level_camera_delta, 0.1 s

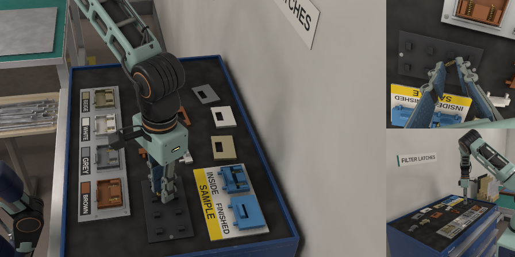R -48 677 562, 0 100 0, -62 0 78, 23. Camera 716, 2 67 74, 100 -2 0

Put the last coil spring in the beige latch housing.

R492492514500492498498
